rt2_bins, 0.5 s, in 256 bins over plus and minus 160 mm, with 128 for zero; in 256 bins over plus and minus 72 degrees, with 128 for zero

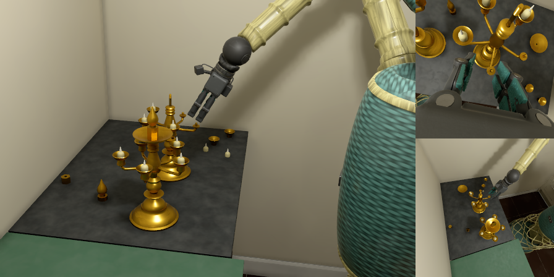R 689 -191 246, 46 13 -88, 26 -97 -1, 46. Camera 98 1031 772, 38 -83 -42, -90 -43 3

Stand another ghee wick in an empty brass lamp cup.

0 105 41 65 131 118 101 160
